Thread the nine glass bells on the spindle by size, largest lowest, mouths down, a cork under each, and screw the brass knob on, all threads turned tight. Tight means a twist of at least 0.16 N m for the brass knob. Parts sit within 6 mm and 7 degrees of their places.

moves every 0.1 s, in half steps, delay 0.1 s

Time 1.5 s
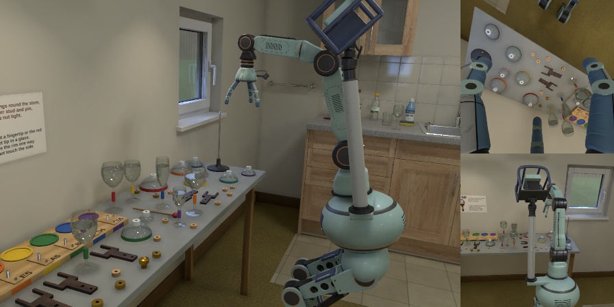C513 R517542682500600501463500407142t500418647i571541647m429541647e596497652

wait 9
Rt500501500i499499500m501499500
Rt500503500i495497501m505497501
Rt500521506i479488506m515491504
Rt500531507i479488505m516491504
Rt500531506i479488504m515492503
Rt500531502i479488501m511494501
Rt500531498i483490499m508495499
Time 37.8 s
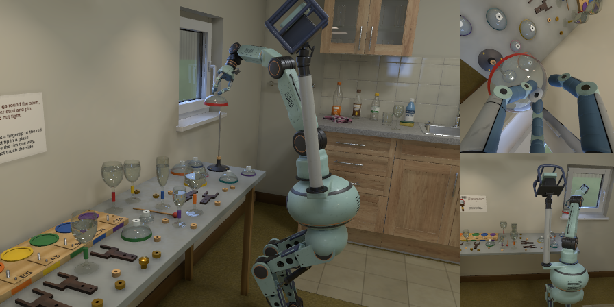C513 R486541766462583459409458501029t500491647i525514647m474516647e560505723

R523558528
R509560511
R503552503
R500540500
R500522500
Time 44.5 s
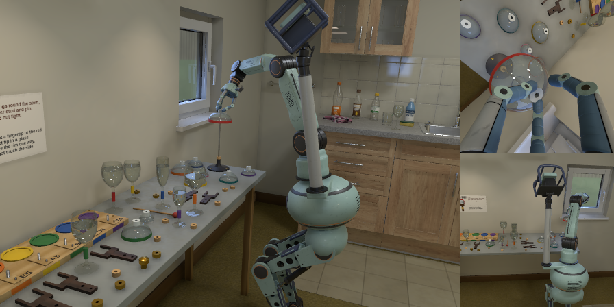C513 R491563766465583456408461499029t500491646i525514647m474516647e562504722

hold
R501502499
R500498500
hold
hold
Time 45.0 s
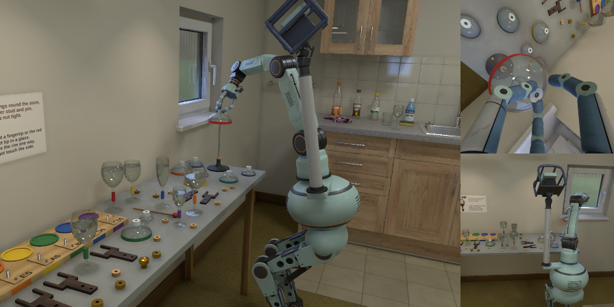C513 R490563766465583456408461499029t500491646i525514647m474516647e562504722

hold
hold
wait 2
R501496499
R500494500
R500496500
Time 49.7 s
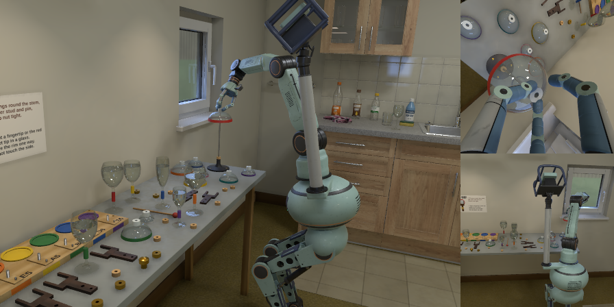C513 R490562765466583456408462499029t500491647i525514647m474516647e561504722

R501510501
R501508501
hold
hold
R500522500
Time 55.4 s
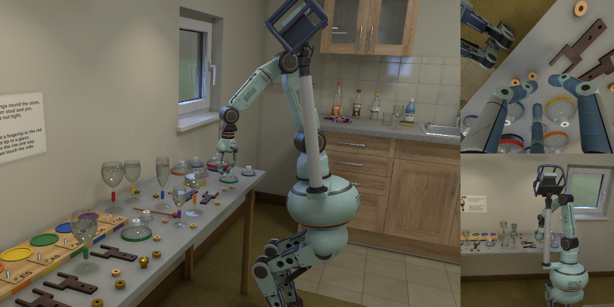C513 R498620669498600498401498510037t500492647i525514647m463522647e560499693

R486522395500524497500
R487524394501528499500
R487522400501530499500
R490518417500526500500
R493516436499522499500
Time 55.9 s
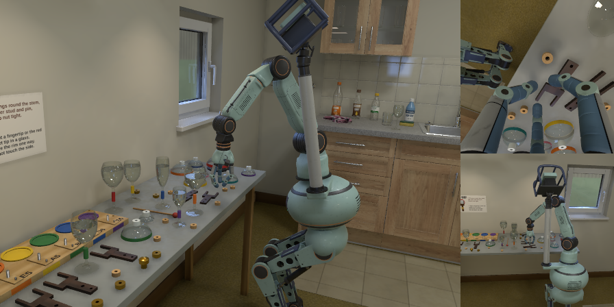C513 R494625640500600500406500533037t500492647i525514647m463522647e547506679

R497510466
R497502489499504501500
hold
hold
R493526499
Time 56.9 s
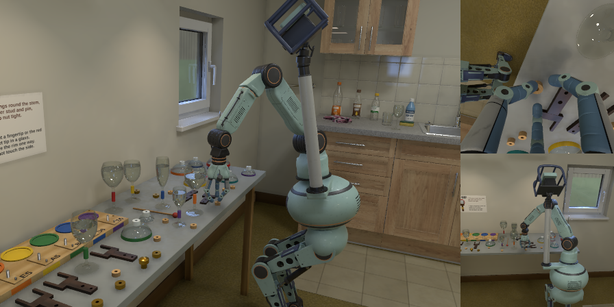C513 R491638631500600500410500543037t500492647i525514647m463522647e538514670

R500514500
hold
hold
R501500501
R501502501
hold
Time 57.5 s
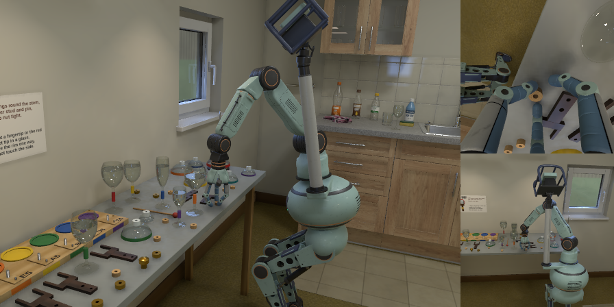C513 R490642631500600500410500543037t500492647i525514647m463522647e536516669

hold
hold
Rm505497500
hold
Rm505497500
Rm505497500
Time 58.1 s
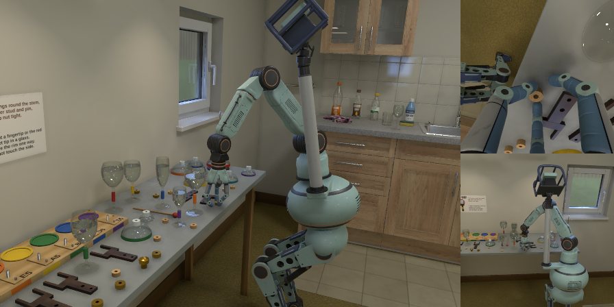C513 R491642631500600500410500543034t500492647i525514647m467520647e536516669

Rm505497500
Rm505497500
Rm505497500
Rm505496500
Rm505496499
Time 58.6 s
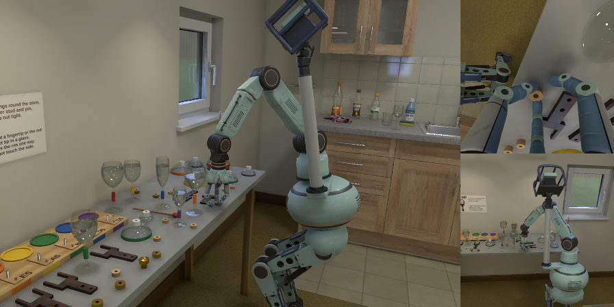C513 R490642631500600500410500543030t500492647i525514647m472516647e536516669

Rt500500499m506495499
Rm507495498
Rm507494497
R500496500t500503498
R499476501
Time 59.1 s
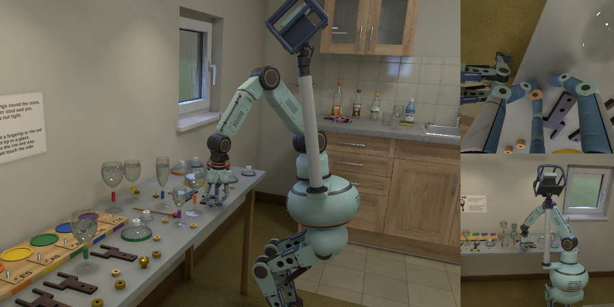C513 R491642631500600500410500543029t500490647i525514647m476514647e536516669

R499452504
R500434520500496500500
R502428538500492500500
R502430561500488500500
R500438576500484500500
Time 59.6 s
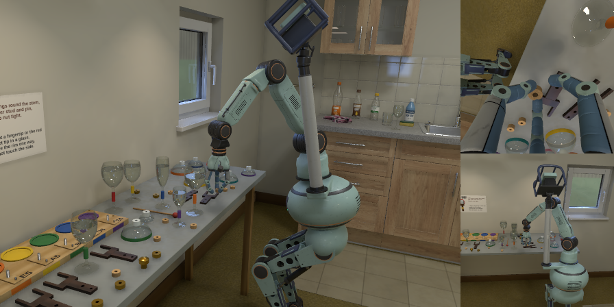C513 R490627637499600500408500539029t500490646i525514647m476514646e543510675

R500442585501484499500
R502444586501484499500
R502442586501486499500
R500442588500486500500
R499444586500486500500
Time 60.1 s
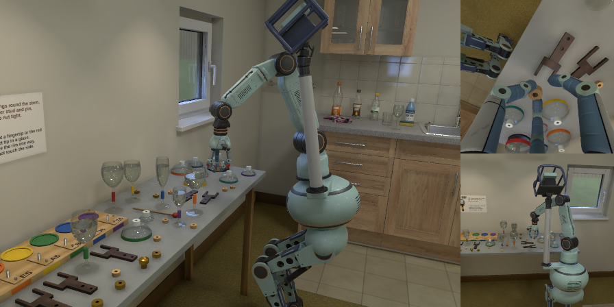C513 R491611660500600500403500525029t500490646i525514647m476514646e555501689

R500444585501488499500
R499442586501490499500
R500444588501490499500
R500444588503490500500
R499444586503490500500
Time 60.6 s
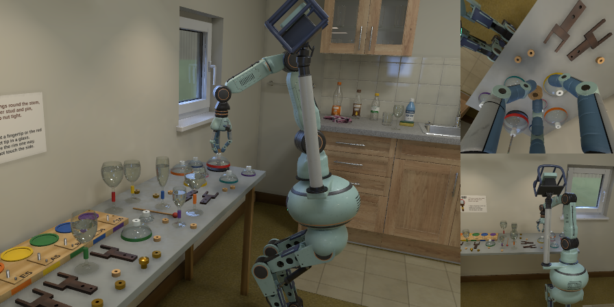C513 R491596684500600499401500515029t500490646i525514647m476514646e568496696

R499444586501492499500
R497444588500494500500
R497444588501494501500
R499444589503494500500
R499444589501494499500
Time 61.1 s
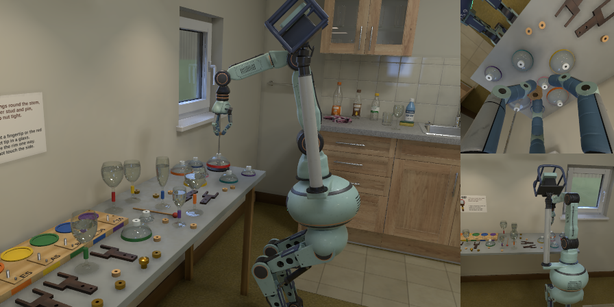C513 R491580707500600499400500507029t500490646i525514647m476514646e574495698

R497446588501496499500
R497446588
R499446589503498500500
R499446589501496501500
R499446589
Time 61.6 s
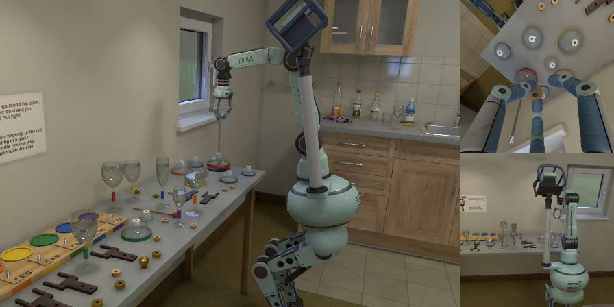C513 R491565731500600499400500504029t500490646i525514647m476514646e572496700

R497448591501498499500
R497456591501496499500
R495476596501490499500
R493500598501484499500
R493524575501486501500
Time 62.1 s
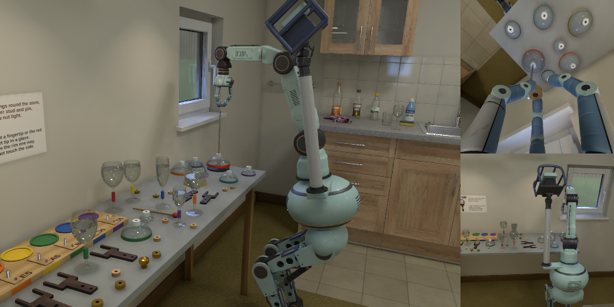C513 R490554756501600499400500498029t500490646i525514647m476514646e563499707

R496536541501492501500
R499526516
hold
R500502500
hold
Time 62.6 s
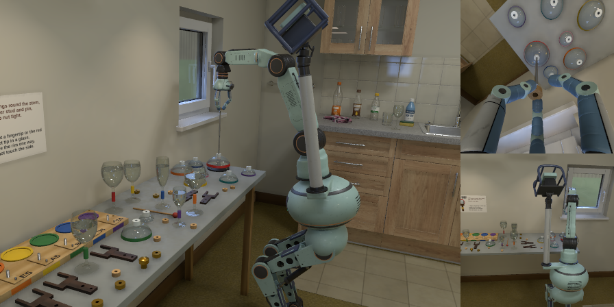C513 R490560765500600500400500492029t500490646i525514647m476514646e558502713

hold
R497502500499498499500
R496504501
R496508501499500499500
R500510500
R500512500
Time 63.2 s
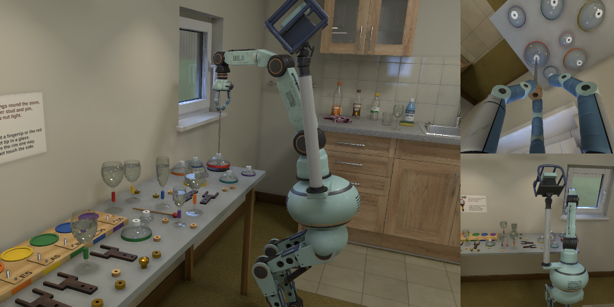C513 R489561765501600499400501492029t500490646i525514647m476514646e558503713

R500510500
R500512500
R500512500
R500512500
R500508500
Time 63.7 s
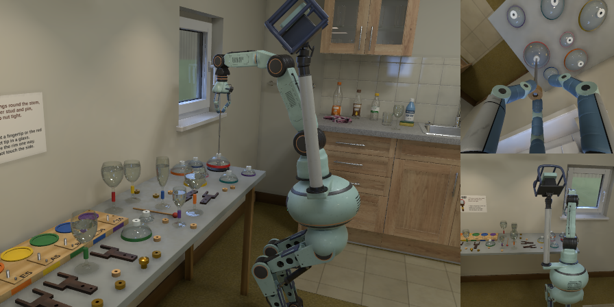C513 R489564765501600499400501492029t500490646i525514647m476514646e558503713

hold
hold
R500500500
R501506501493500507500
R503514503486500514500
R504520504479500518500
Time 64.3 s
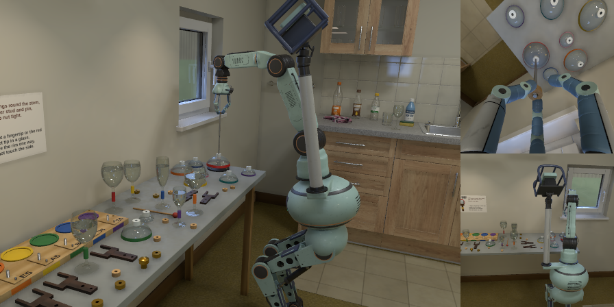C513 R489566765499600497400499492029t500490646i525514647m476514646e558503713

R504524504475500523500
R504528504473500524500
R504528504475500526500
R504528504475500526500
R504528504475502526500
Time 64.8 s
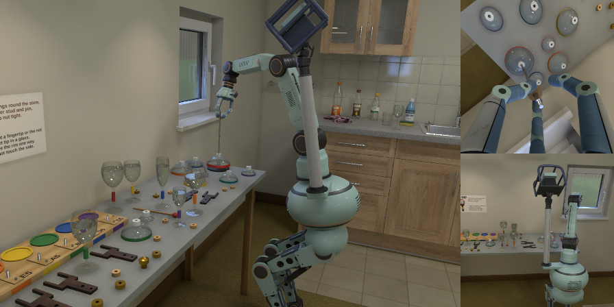C513 R490572765479595475403477494029t500490646i525514647m476514646e560503717

R504534504477502523500
R504542504482500518500
R503560503489500511500
R501572501
R500580500
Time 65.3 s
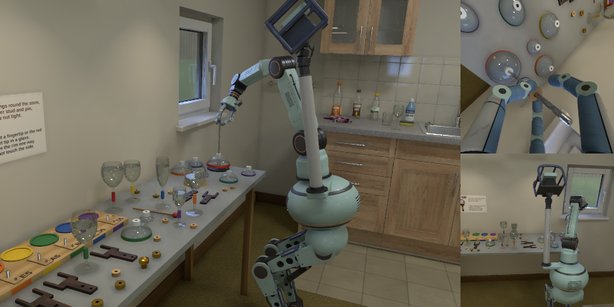C513 R490583766463583459409459501028t500490646i525514647m476514646e560505723

R500578500
R500578500
R500578500
R500578500
R500576500
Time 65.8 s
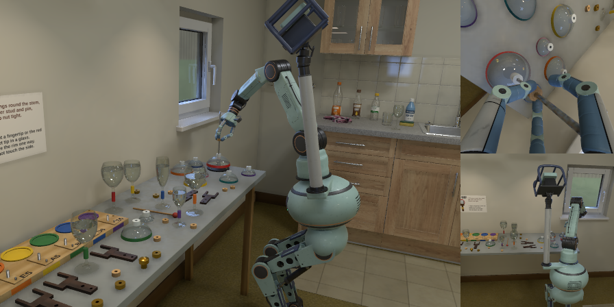C513 R490604766462583458409459501028t500490646i525514647m476514646e555510729

R500560500
R500540500
R500526500
R500518500
hold
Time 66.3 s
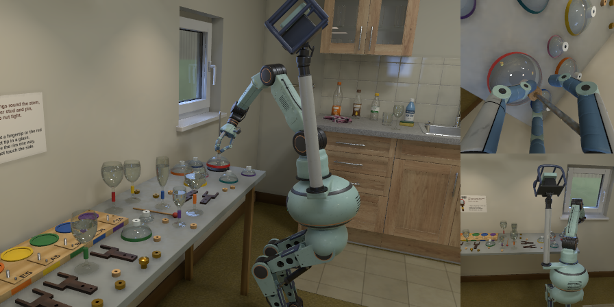C513 R490618766462583459409459501028t500490646i525514647m476514646e552514734

hold
R500500500
hold
Rt500503500m495503500
Rt500505500
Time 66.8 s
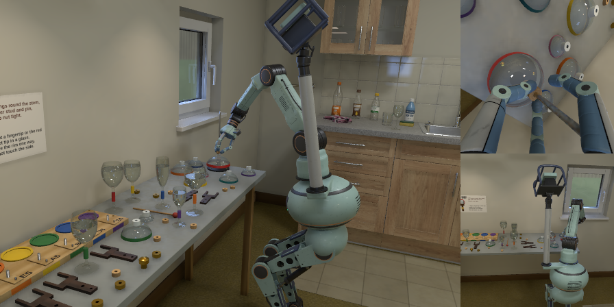C513 R490620766462583459409459501028t500490646i525514647m476514646e551515734

Rt500506499
Rt500506499m495503500
Rm494503500
Rt500503498m494503500
Rt500501498m494503500
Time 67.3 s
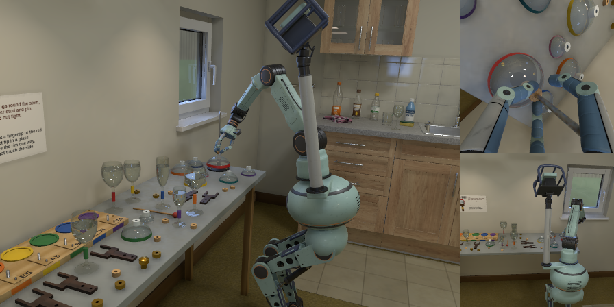C513 R490620766463583459409459501032t500493647i525514647m469518646e551515734

Rt500498498
Rt500497498
Rt500497499m499501500
Rt500499500
Rt500502501
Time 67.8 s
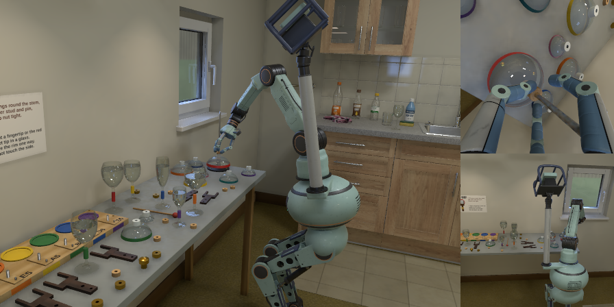C513 R490620766462583459409459501038t500490645i525514647m463521646e551515734

Rt500504500
Rt500504500
Rt500505500
Rt500506499
hold
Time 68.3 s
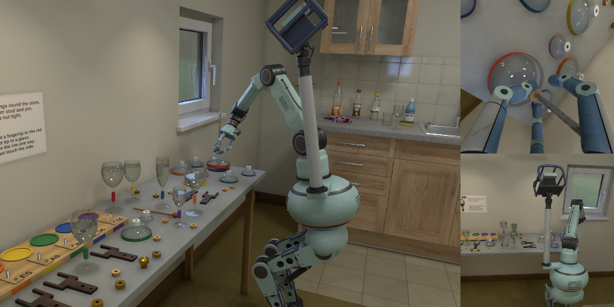C513 R490620766462583459409459501037t500492647i525514647m463521646e551515734

Rt500504498
Rt500502498
R501498504t500500498
R520486511t500498498
R541470515t500498498
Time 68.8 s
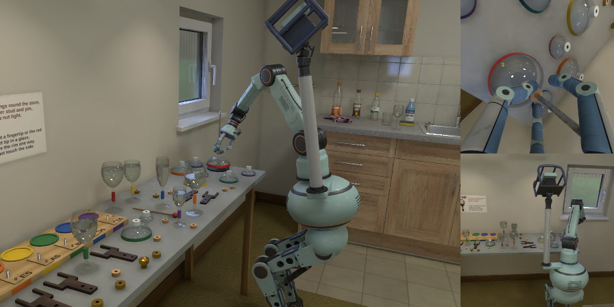C513 R490619766463583459409459501036t500493647i525514647m463521646e551515734

R559458505500504500500t500498500
R564454487500508500500t500500501
R548464449499516501500
R524478414497524500500t500501501
R495490400499530499500
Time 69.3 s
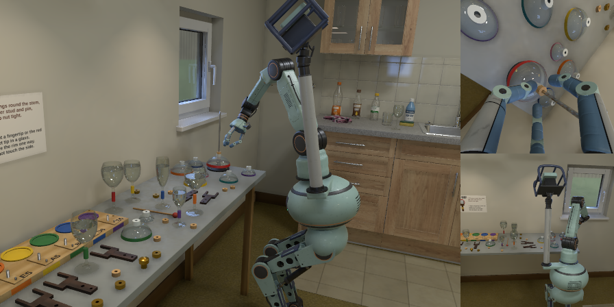C513 R503610763459583461409458507037t500491646i525514647m463521646e561506726

R469498401501534499500
R440510421501534499500
R419518439500534497500
R404524458500532497500
R397526473503530497500
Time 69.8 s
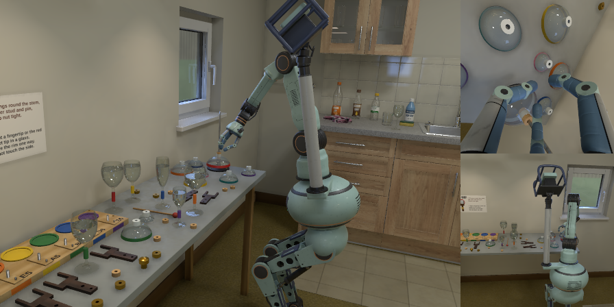C513 R493611740450583476415459534037t500492646i525514647m463521646e566499709

R395524486501528499500
R393524495500528500500
R393522509500530503500
R394518519501530504500
R412512523501524504500
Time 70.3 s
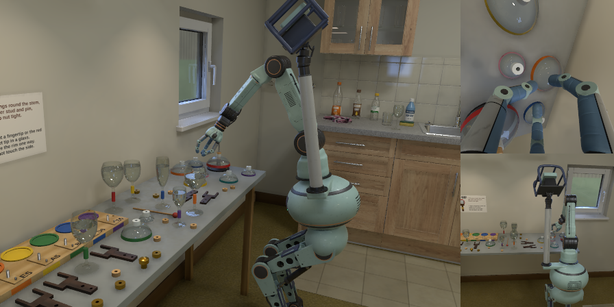C513 R465617737447584491427460556037t500492646i525514647m463521646e552505712

R436508521501518504500
R463504514
R486502506
hold
hold
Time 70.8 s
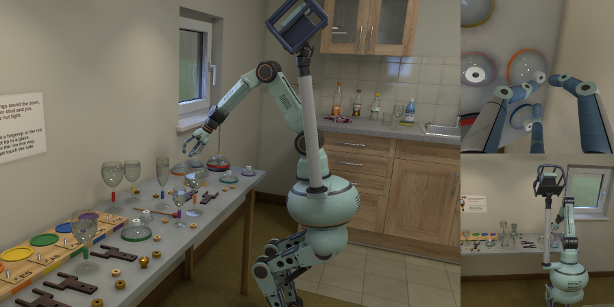C513 R450619742445583499436458565037t500492646i525514647m463521646e544510714

R480516497
R462534496
R459542496
R466536497
R476528499
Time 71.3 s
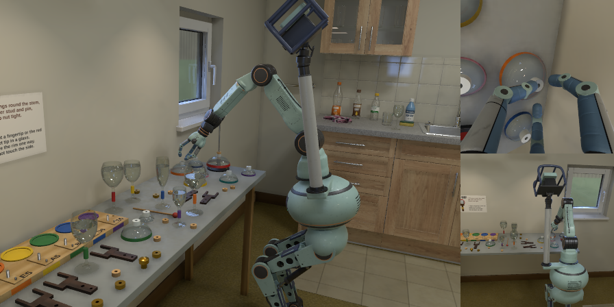C513 R444625741445583499436458565037t500492646i525514647m463521646e538515715

R483522500
hold
hold
R500500500
hold
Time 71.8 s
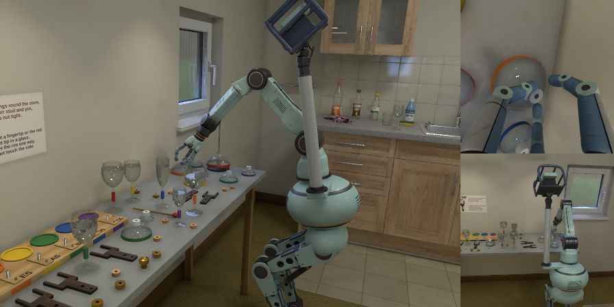C513 R440629741444583499436458565037t500492647i525514647m463521646e534519716

Rm507496500
Rt500501500
hold
Rm506496500
Rm506496500
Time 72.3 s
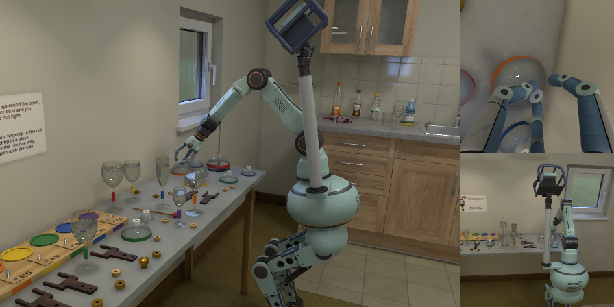C513 R440630741444583499436458565033t500492647i525514647m469518647e534519716

Rm505496501
Rm505496501
R500500500m506495500
Rt500500499m507494498
Rm507494497
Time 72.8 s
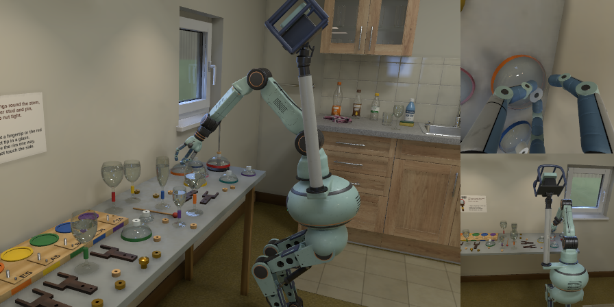C513 R440629741444583499436458565030t500491647i525514647m473516648e534519716

Rm505495497
hold
hold
R499476501
R501448501
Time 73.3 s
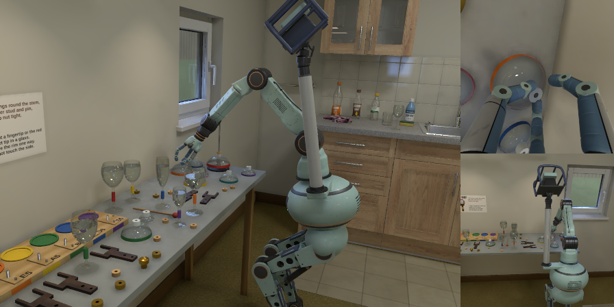C513 R440629741444583499436458565030t500490647i525514647m473515647e534519716

R508426503500496500500
R517414506500492500500
R527406510500486500500
R535404513500480500500
R540404514500478500500
